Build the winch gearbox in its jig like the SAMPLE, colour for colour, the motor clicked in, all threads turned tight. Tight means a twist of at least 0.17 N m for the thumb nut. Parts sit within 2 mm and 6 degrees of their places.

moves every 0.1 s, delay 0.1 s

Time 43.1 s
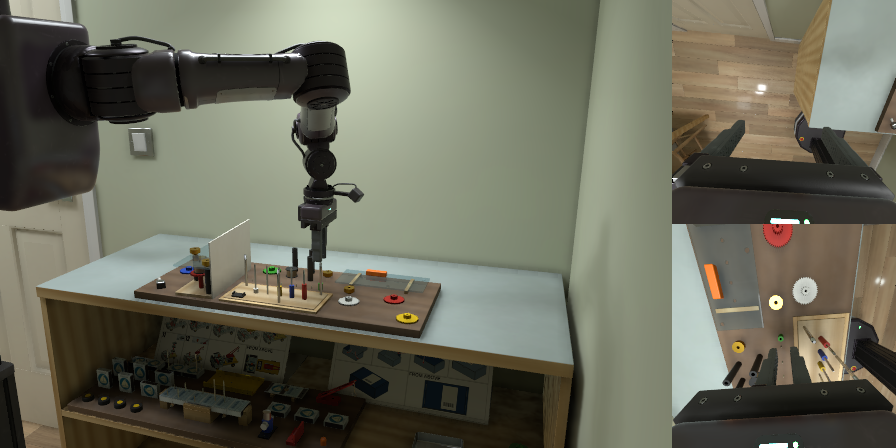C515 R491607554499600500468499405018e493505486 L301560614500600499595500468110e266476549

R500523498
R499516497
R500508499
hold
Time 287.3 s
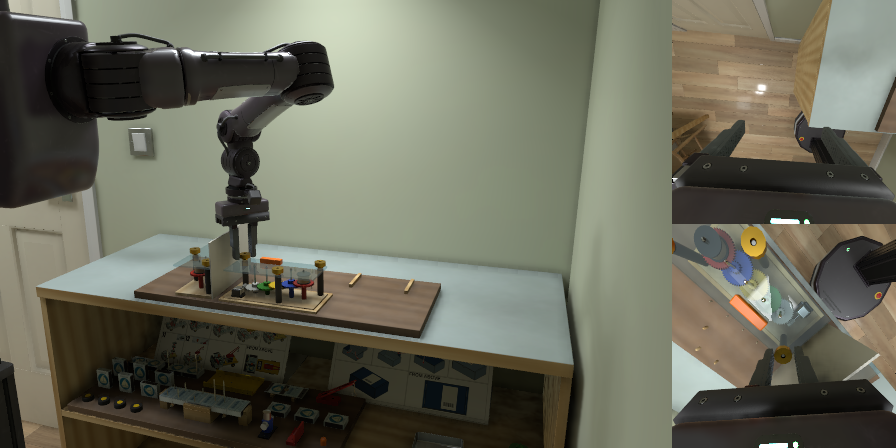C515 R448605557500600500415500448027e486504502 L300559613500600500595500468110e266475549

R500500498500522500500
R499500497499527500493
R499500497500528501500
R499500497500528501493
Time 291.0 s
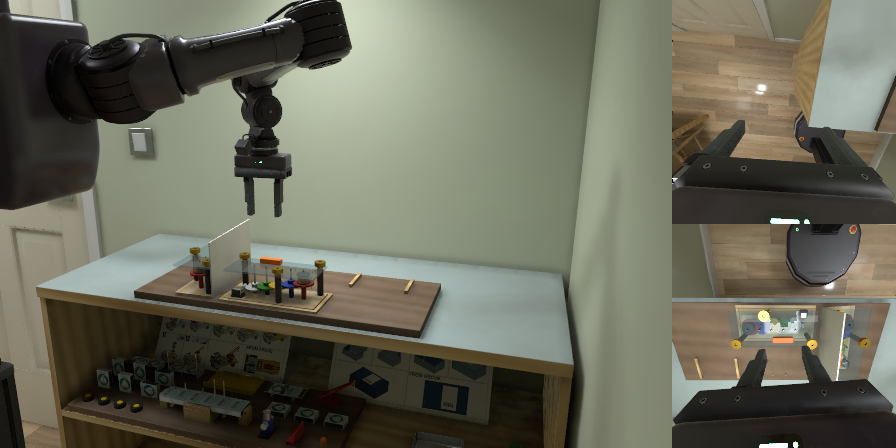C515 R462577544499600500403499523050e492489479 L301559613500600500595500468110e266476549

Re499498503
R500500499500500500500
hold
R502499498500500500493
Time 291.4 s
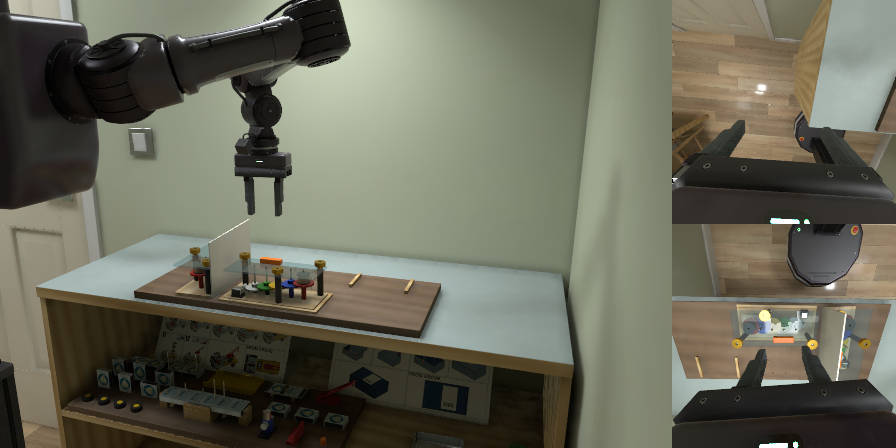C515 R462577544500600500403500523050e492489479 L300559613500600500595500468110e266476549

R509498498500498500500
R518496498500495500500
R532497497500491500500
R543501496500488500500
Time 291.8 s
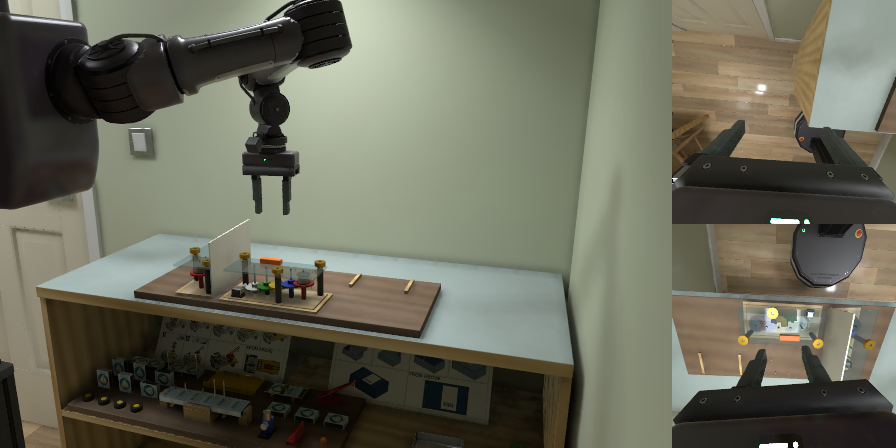C515 R468576544500600500401500517047e492489477 L300559613500600500595500468110e266476549

R547510495500487500493
R544521496500488500500e502506496
R533535497500491500496e501507504
R520544498500494499500e502513507
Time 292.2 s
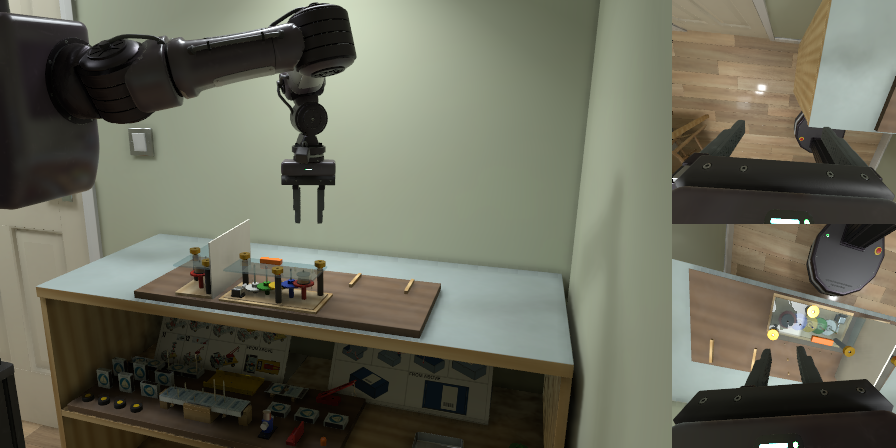C515 R487583542499600500400499499032e494493472 L301559613500600500595500468110e266476549

R509543498e502518509
R502537499e501517510
R499525499e501513506
R499514499501500500500
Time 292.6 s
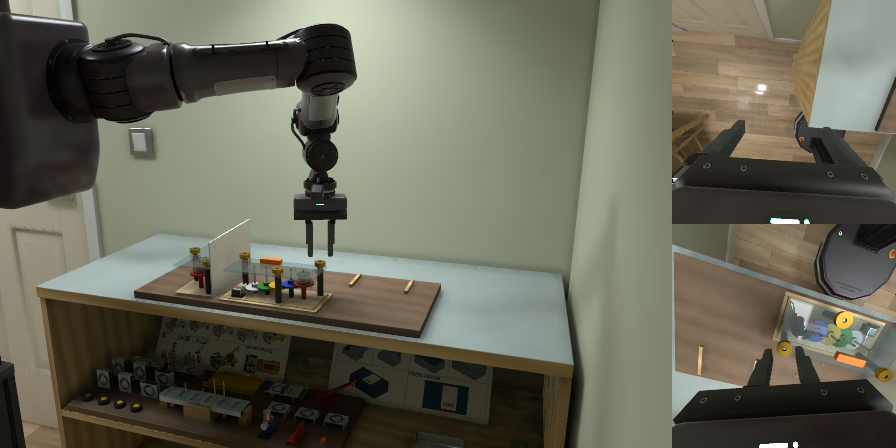C515 R491602542500600499400500495032e495501475 L301559613500600500595500468110e266475549

R499510498
R499509499
hold
R499501499
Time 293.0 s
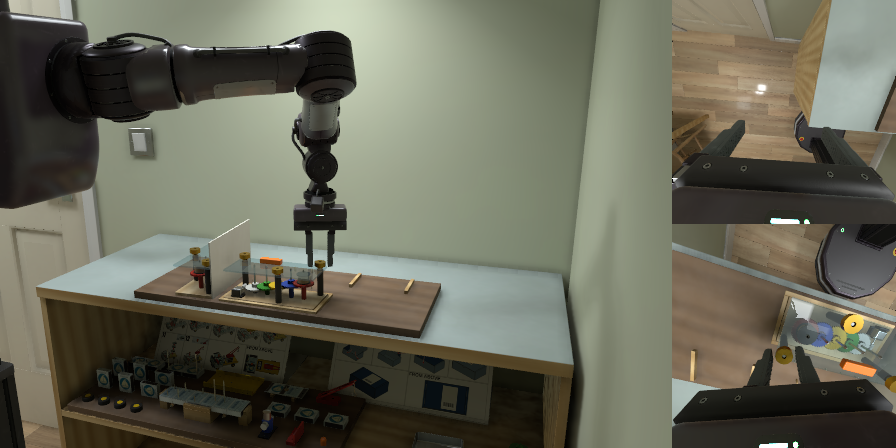C515 R491605542500600500400500495032e495502476 L300559613500600500595500468110e266475549

R499499499500500500493
hold
R500499499
hold
hold
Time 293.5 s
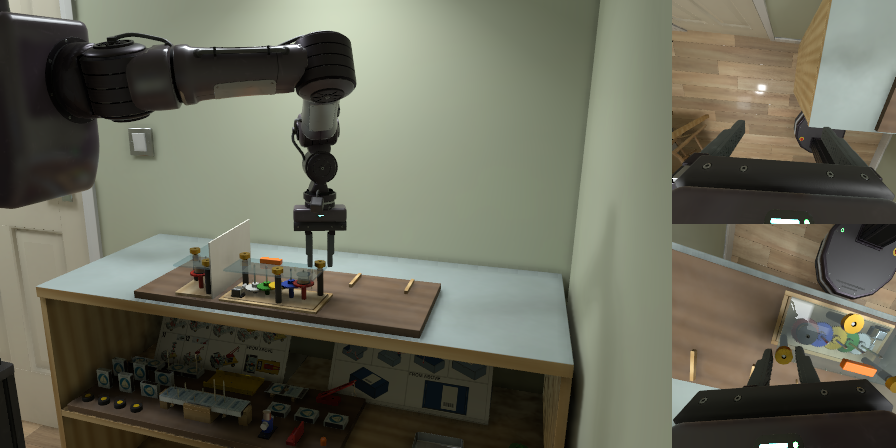C515 R491605542499600500400499495025e495502476 L300559613500600500595500468110e266475549

R500499498500500500493
hold
R499499499500500500493
hold
hold
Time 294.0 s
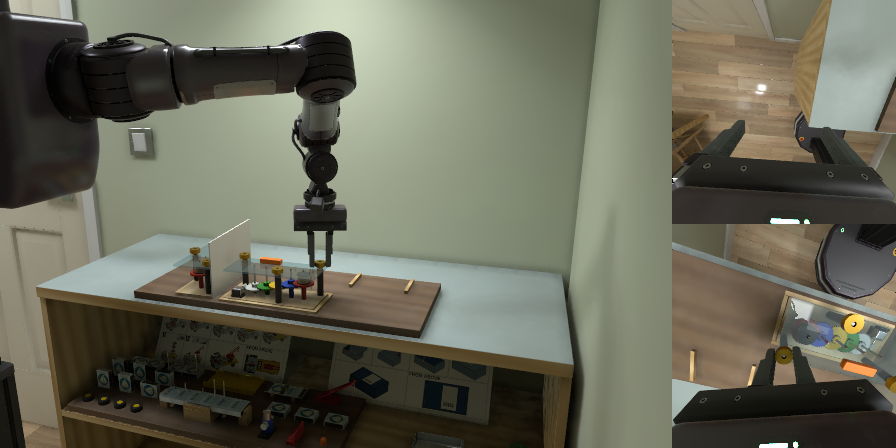C515 R491605542499600500400499495024e495502476 L300559613500600500595500468110e266475549

hold
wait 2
R500499499500511500500
R500499499500522500500
R500499498500525500500
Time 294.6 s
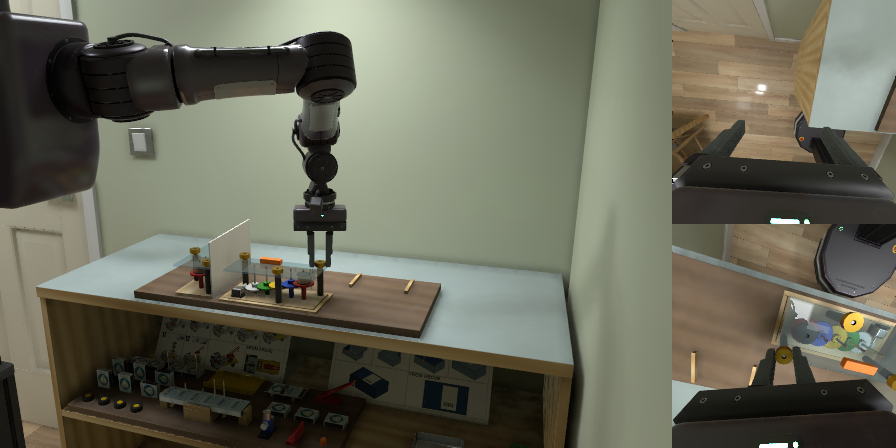C515 R491605542499600500400499501024e495502476 L301559613500600500595500468110e266475549

R500500499500525500500
R500500499500525500500
R500500499500527500500
R499500499500527500500e500499502
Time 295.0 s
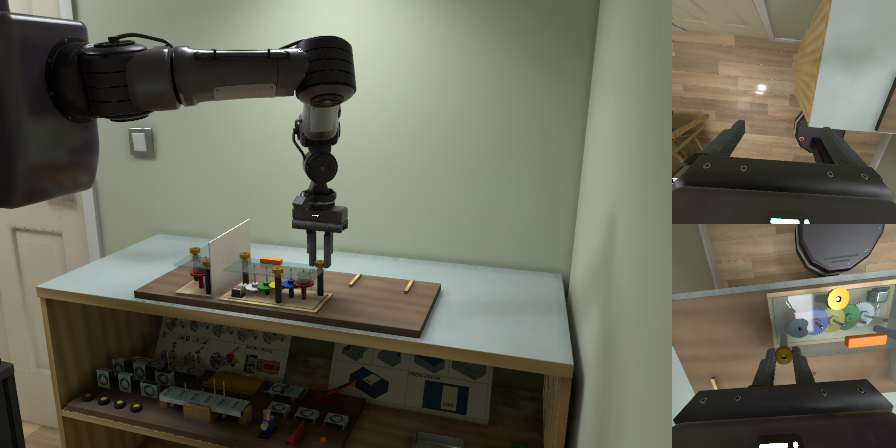C515 R491605542499600500408500538024e495504475 L300559613500600500595500468110e266475549

R499499499500526500500
R500499499500526500500
R500499499500525500500
R499499499500515500500
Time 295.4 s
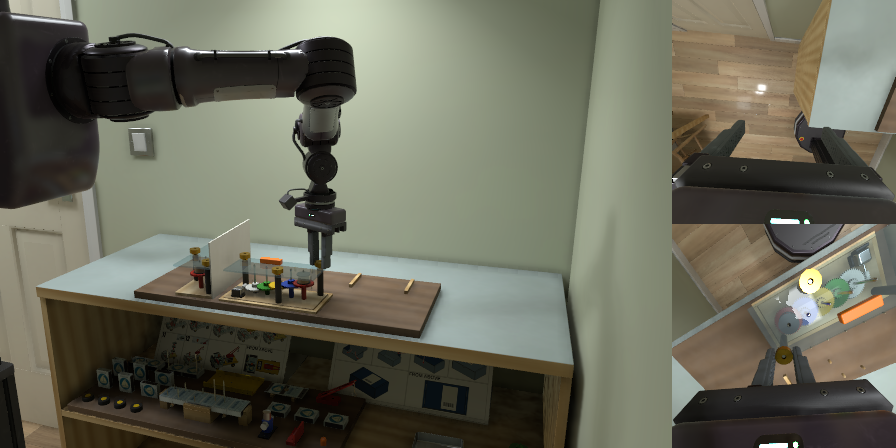C515 R491605542499600500430500571024e495504475 L301559613500600500595500468110e266475549

R499499499500505500510
hold
hold
hold
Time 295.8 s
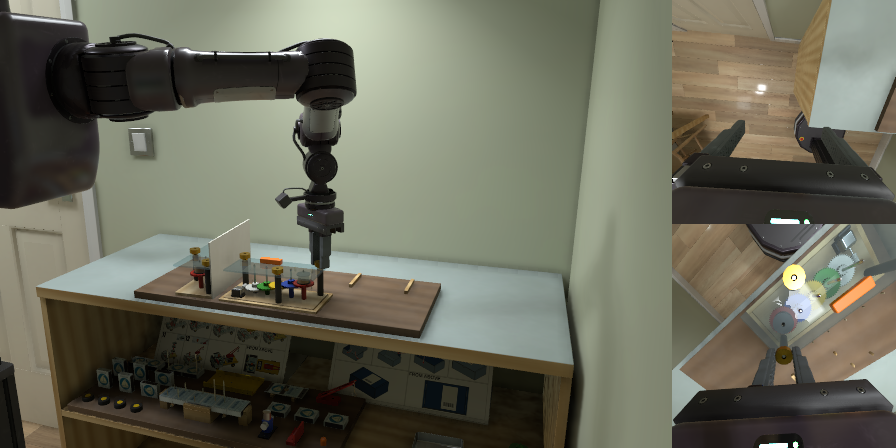C515 R491605542499600500440500580034e495505475 L301559613500600500595500468110e266475549

hold
R500500499
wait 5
R499499499
hold
R499499499
hold
hold
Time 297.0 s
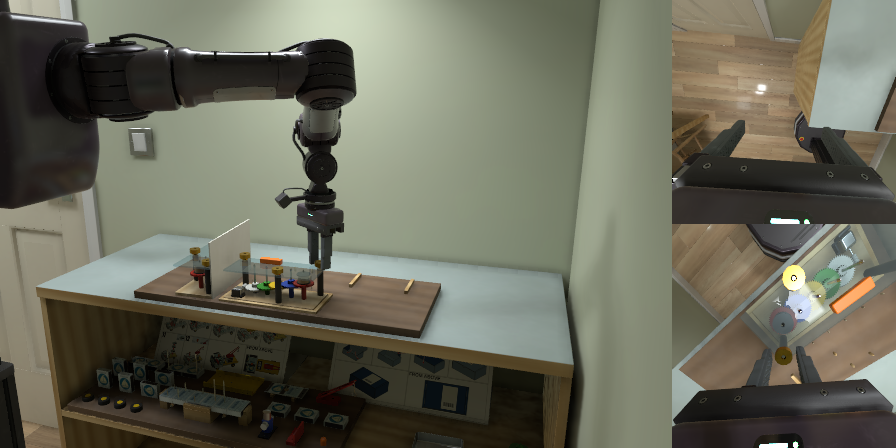C515 R491605542499600500440500580034e495505475 L300559613500600500595500468110e266475549

R500492499500500499500
R500483499
R500472498
R501464496500499500500
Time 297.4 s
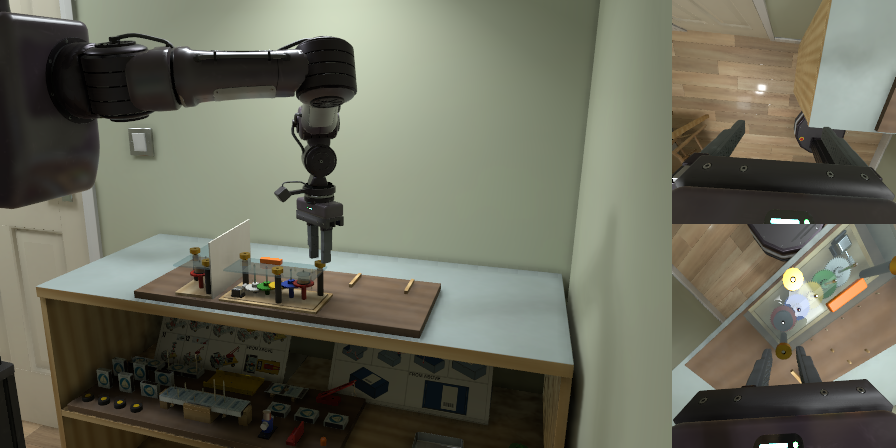C515 R491599542500600500440500580034e495503473 L301559613500600500595500468110e266475549

R506460491500495500500
R511460486500491500516
R515468481500488500500e500493481
R516476479500486500500e499490482
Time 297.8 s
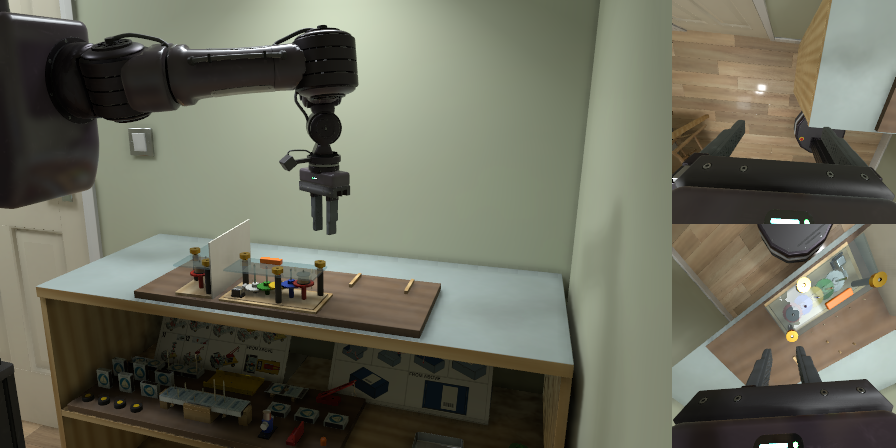C515 R495583538500600501432500574034e495501467 L300559613500600500595500468110e266475549

R514484482500488500500e498488488
R510489487499492500500e498488494
R505494492499496500500e499493499
hold
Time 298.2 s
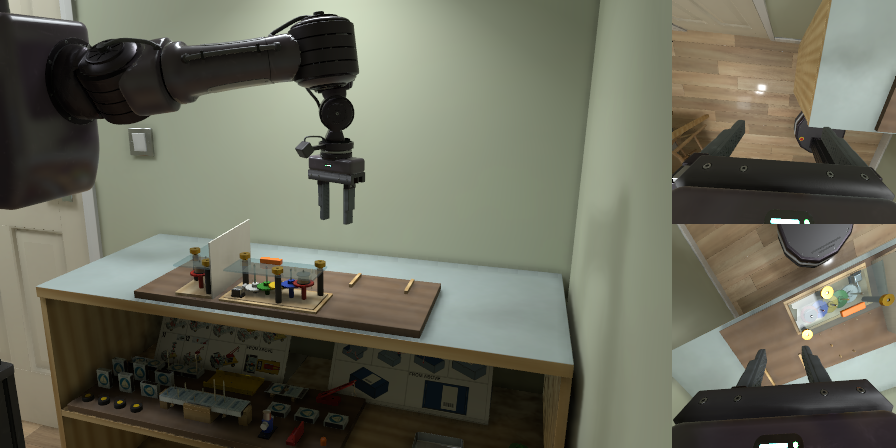C515 R500577531500600500422500562050e495497459 L301559613500600500595500468110e266476549

hold
hold
hold
hold
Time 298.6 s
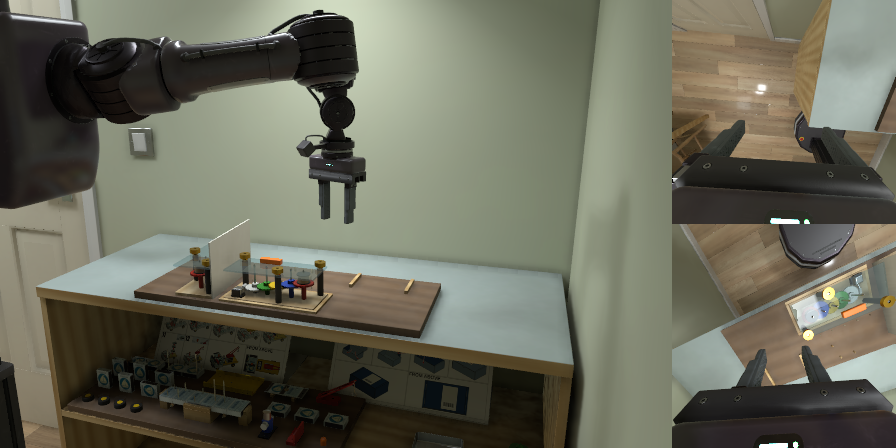C515 R500577531500600500422500562050e495497459 L301559613500600500595500468110e266475549

hold
hold
hold
hold
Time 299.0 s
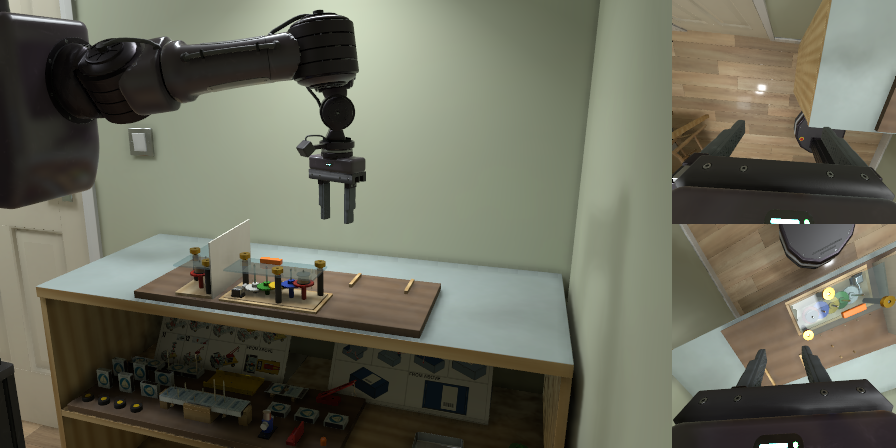C515 R500577531500600500422500562050e495497459 L301559613500600500595500468110e266475549

hold
hold
hold
hold
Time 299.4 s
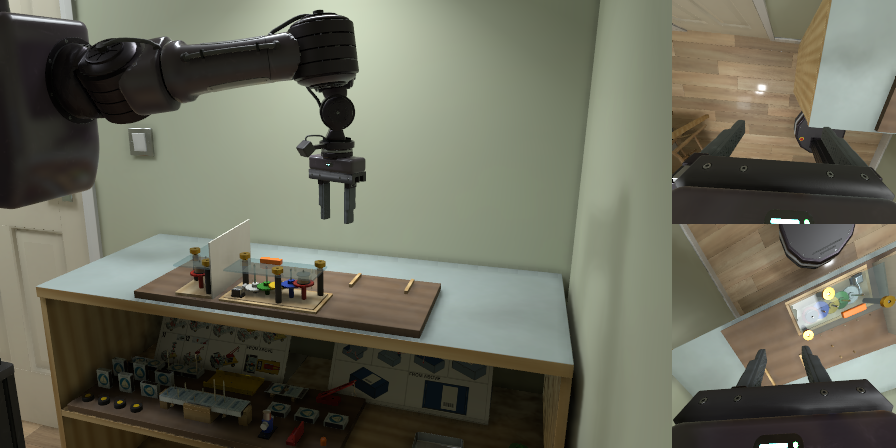C515 R500577531500600500422500562050e495497459 L301559613500600500595500468110e266475549

done
